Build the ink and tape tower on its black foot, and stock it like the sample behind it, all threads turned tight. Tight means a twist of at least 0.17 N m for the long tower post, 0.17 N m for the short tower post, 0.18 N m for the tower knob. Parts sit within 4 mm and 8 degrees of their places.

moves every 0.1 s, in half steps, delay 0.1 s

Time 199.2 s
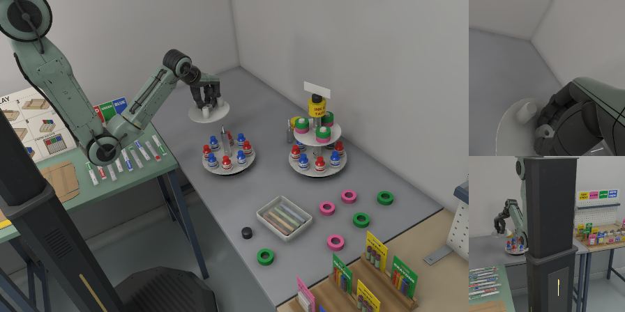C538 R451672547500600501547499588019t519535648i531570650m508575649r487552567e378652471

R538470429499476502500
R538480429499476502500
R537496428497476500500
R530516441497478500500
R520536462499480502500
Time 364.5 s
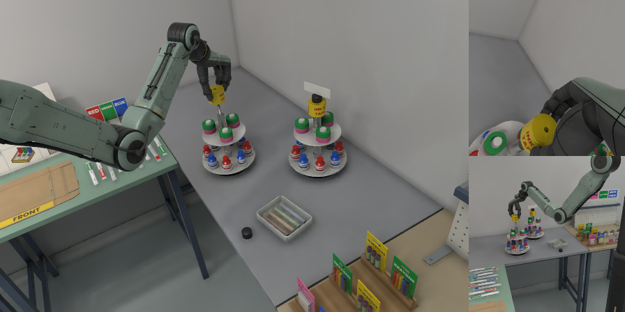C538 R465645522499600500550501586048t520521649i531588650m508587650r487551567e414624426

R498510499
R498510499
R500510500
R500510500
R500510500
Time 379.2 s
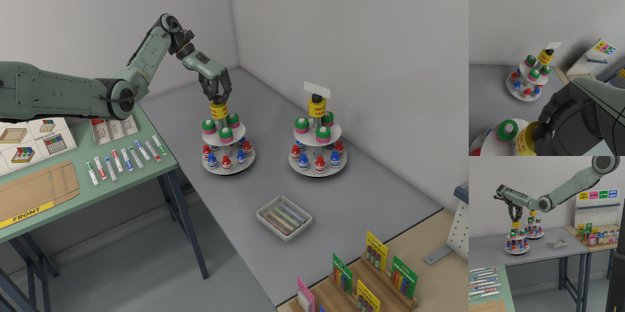C538 R464650522500600501587500451024t518533649i530576650m508576649r487552567e408604451

R504506501499542502500
R504506501500538500500t505514497m500496499
R503502500500524500500
R503496500
hold
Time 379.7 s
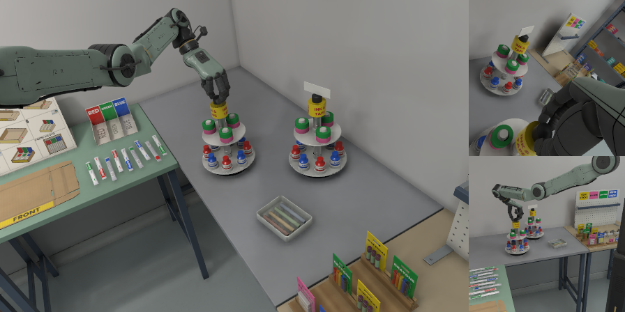C538 R464650522500600500568500427023t519534649i530576650m508576649r487552567e413586460

hold
R504494501t505516496i499493498m500494498r500500501
R504492501t506525492i498489496m499490496
R504492501t506527492i498488496m499489496
Rt506528491i498487496m499488496
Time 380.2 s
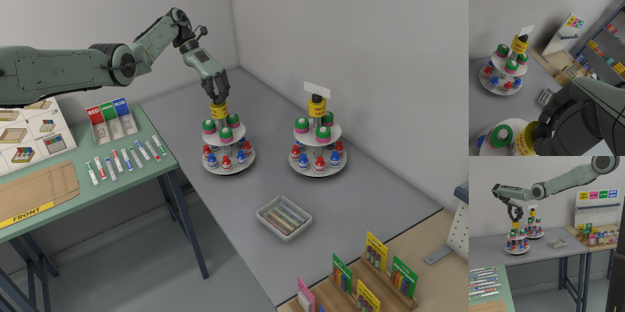C538 R464650522499600500568500427022t519535649i530576650m508575649r487552568e413586461

hold
hold
R504496501t504521494i499490497m500492497
R504498501t501507498i500496499m500497499
R504500501501498498500t499500500i500501500m500501500
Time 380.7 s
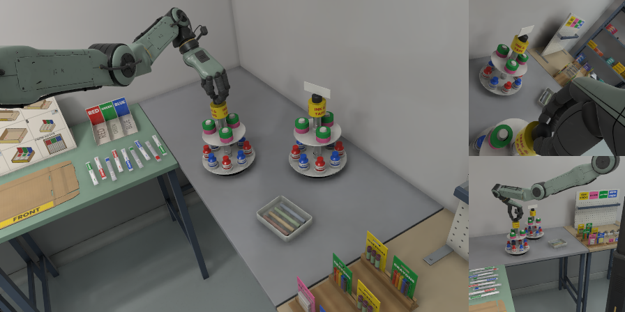C538 R464650522499600500568500427022t520534649i530576650m507575650r487552568e413586461

R504500501500494500500t500499500
R503500502500480500500i500501500m500501500
R502500501500468500500i500501500m500501500
R501502498500462500500t500499500i500503500m500503500
R500502500501454498500t500497499i500505500m500507499r500499503
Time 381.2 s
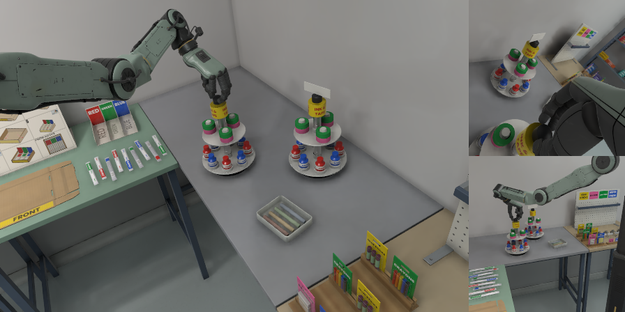C538 R465650522499600500580500440027t520532649i530578650m507577650r487552568e411594457

R498500499501446498500i500503500m501506500r500499506
R500500497500442500500i501502500m501503500r500499506
R501500498500434500500r500499506
R500502500500426500500t500501500r500498505
R498502499502422501500r500498504
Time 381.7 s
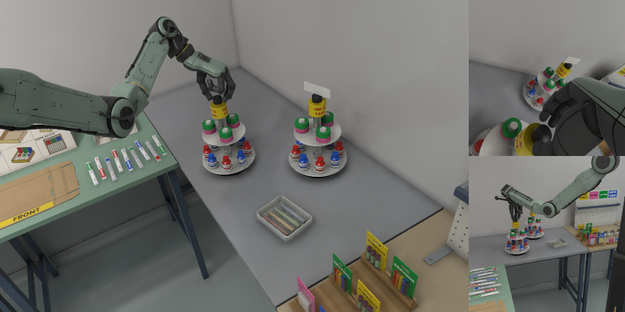C538 R465650522500600499600500492035t520529648i531582650m508583650r487550576e407612444

R498500499502422501500r500499503
R500500500503424500500
R502502501503426500500
R501502498502426501500
R500502500500426503500
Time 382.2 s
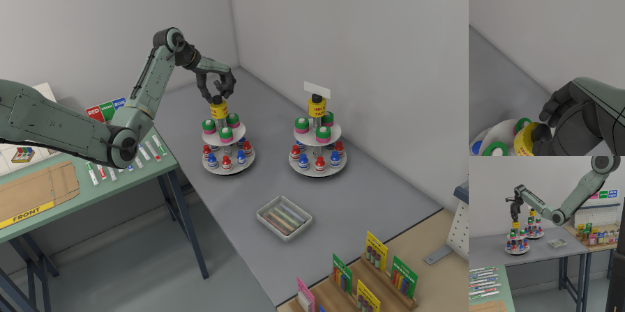C538 R465650522501600500580500560034t520530648i531582650m508583650r487548580e408624429

R500502500502426501500
R500502500502426501500
R500502500500426503500
R502502501500426503500
R502502501500426503500
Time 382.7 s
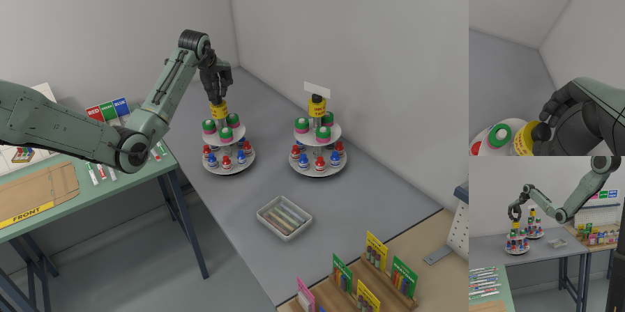C538 R465650522501600500522500598034t520530648i531582650m508583650r487548580e416624425

R500502500500426503500
R500502500500426503500
R500500500499426502500
R500500500499430502500
R500500500500438503500
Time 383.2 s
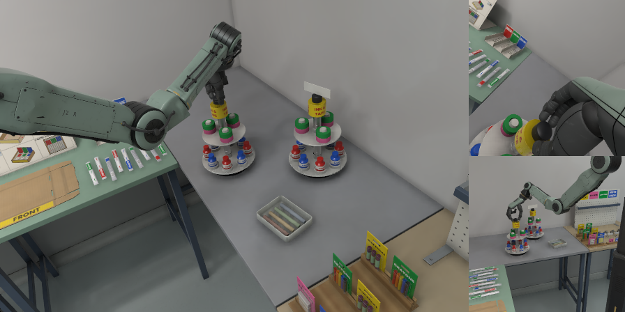C538 R465651522501600500454501589034t520530648i531582650m508583650r487548580e429613431

R498500499500448503500
R498498499500452500500
R500500500498456499500
R500500500500460500500
R500498500500472500500
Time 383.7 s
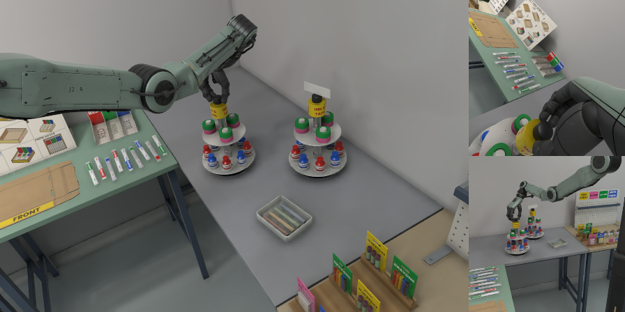C538 R465651522500600500418500557034t520530648i531582650m508583650r487548580e438595441

hold
hold
hold
hold
R500502500t499501500i500498500m500498500
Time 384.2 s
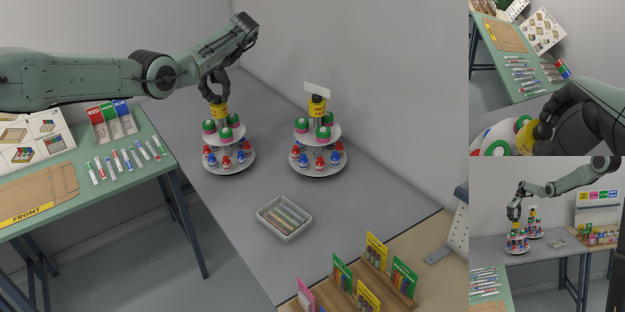C538 R465651522500600500413500550034t520530648i531582650m508583650r487548580e440588444

Rt499504500i500495500m500495500
R500500500500502500500
R500500500500506500500t500504500i500495500m500495500
R501500498500518500500t500503500i499500500m500495500
R501500498500532500500t500499500i500499500m500499500
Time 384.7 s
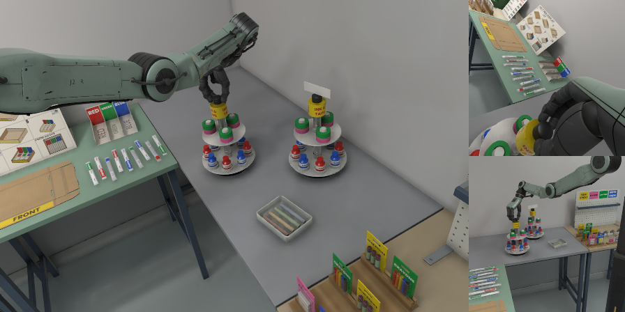C538 R465651522500600500415500553026t519533649i531578650m508578650r487548580e440590444

R501500498500538500500t501504499i499496499m500498499r500500499
R500500500500546500500t502509498i499493498m500496498r500500496
R500500500500554500500t502512497i499493498m500494497
R500500500500560500500i499493498r500500496
R500500500500566500500t501512497i499493498m499494498r500500497
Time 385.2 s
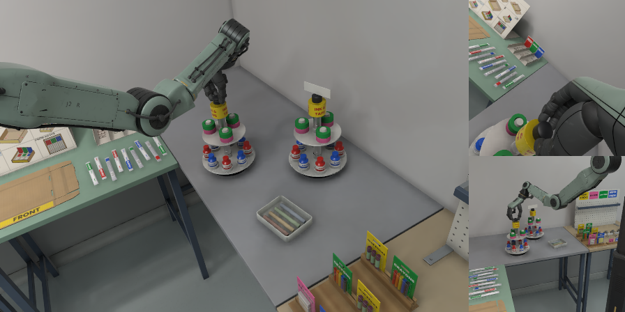C538 R465651522500600499451501587024t519534648i531578650m508577649r487548576e431610433

R500500500500572500500r500500497
R500500500500574500500r500500497
R499500502501574498500m500495498r500501497
R502500501501574498500
R502500501500572500500r500501497
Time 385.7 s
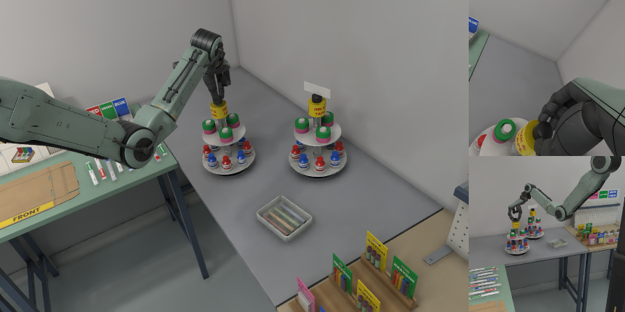C538 R464651522500600500511500599024t519534648i531577650m508576649r487549571e421621426

R500500503500572500500
R500500503498572499500
R500502503498572499500r500502499
R500500503498574499500
R502500501498574499500
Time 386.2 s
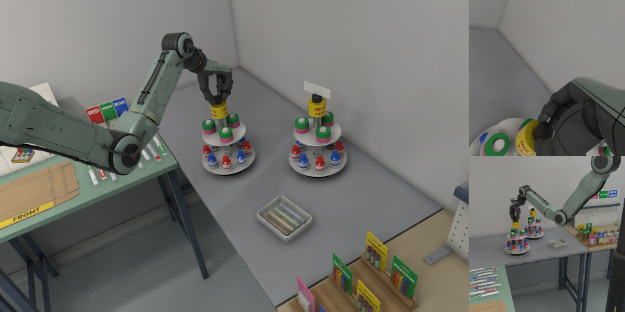C538 R464651522499600500572500569024t519534648i531577650m508576649r487551568e411626426

R502502501498574499500
R503500502498574499500
R503500502498576499500
R503500502498578499500
R502500501497576500500
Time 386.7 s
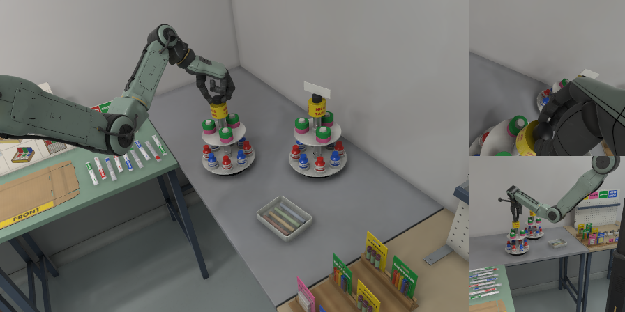C538 R464651522500600501600500505024t518533648i531576649m508576649r487552568e406619436

R502500501497572500500
R503500502497564500500
R502500501497554500500t505513497i499495499m500496499r499500499
R502500501497548500500
R504500501499546502500
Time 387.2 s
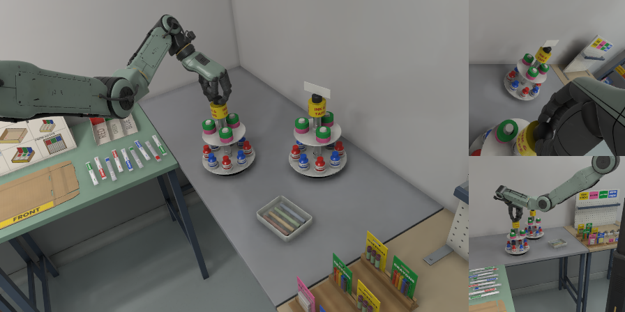C538 R464651522501600501585500448024t517533648i531576650m508576649r486552567e408603451

R504500501499542502500
R503500500499532502500
R503500500499516502500
hold
hold
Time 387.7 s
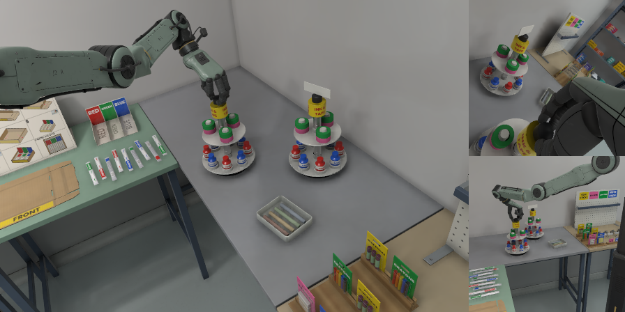C538 R464651522501600501568500426024t517533648i531576650m508576650r486552567e412587460

R502500501500500500500
hold
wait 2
Rt505513497
R503500500498498503500t503506499i500498499m500498499
R504500501t500499500i500501500m500500501
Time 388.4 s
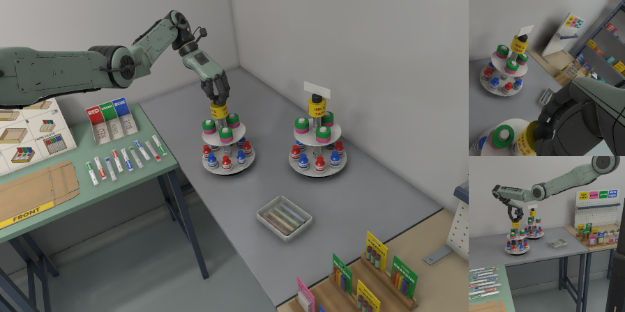C538 R464651522502600501568500426024t517533648i531576650m508576650r486552567e412587460

R504500501498498503500m500501500
R503500500499494502500i500501500
R501502498499480502500t501500500i500501500m500501499
R500502497499468502500t501499500i500502500m500502500
R500500497500464500500t501498500i500503500m500503500
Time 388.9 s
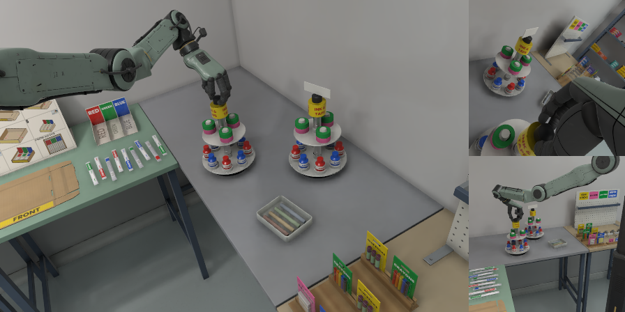C538 R465651522500600500575500434029t517530648i531578650m508578650r486552567e411594457

R498502499500456500500
R498502499500448500500t500499499
R498502499500442500500
R500500500500436500500t500501500i500502500m500501500r500499503
R500500500500426500500t501501501r500499506
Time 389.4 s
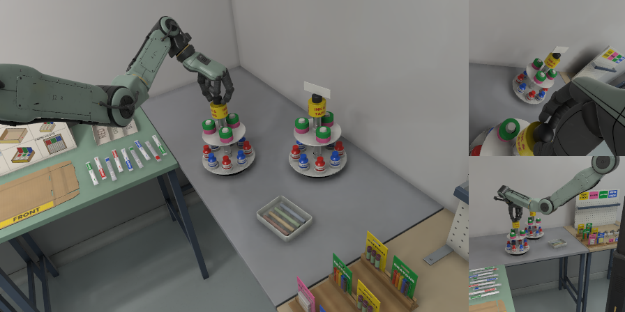C538 R465651522500600500595500470033t518529648i531580650m508581650r486552567e407609447

R501500498500422500500m500501500r501499506
R501502498502422501500r501499506
R500502500502422501500r500498505
R500500500502424501500
R500500500502426501500r500499502
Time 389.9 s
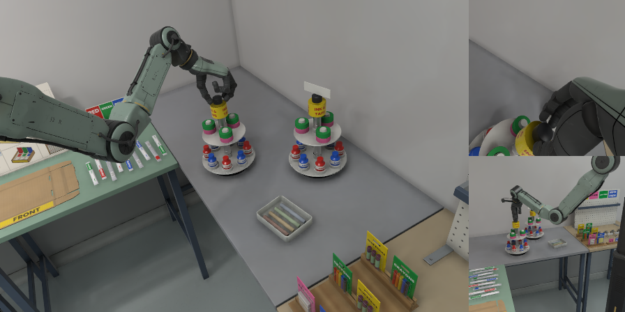C538 R465651522500600499588500547034t519529649i531582650m508582650r486549577e408624429

R500502500502428501500
R500502500502428501500r500500501
R502500501500428503500r500500502
R502500501500428503500t501500500
R502500501500428503500
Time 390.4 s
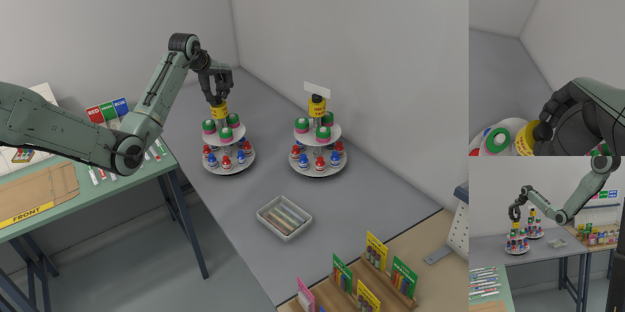C538 R465651522501600500538500593034t519529649i531582650m508582650r486548579e416624424

R500500500500426503500
R500500500500426503500
R500500500500426503500
R500498500500424503500
R500498500499426502500
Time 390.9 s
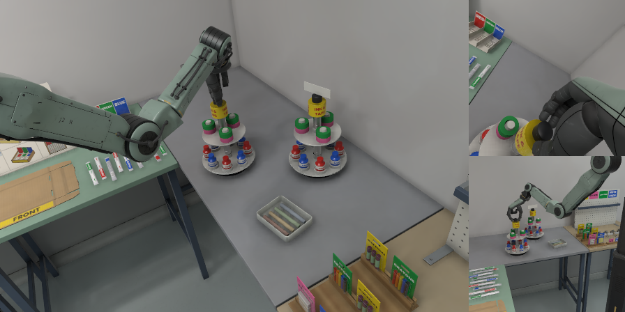C538 R464652522501600500476500597034t520529649i531582650m508582650r486548580e426617428

R500498500499436502500
R501498498499446502500
R501498498499450502500
R500498500499454502500
R500498500500460500500
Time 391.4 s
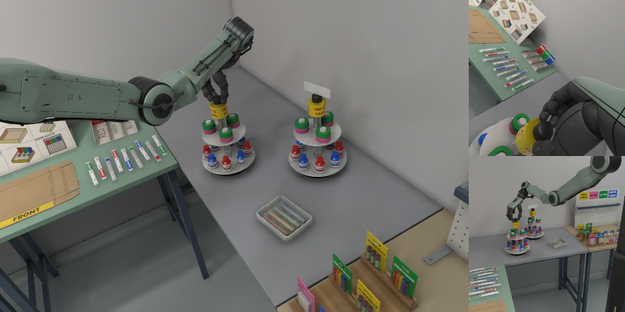C538 R465651522500600500426500567034t520529649i531582650m508582650r486548580e437599439

R498500499500472500500
hold
R500498500
hold
hold
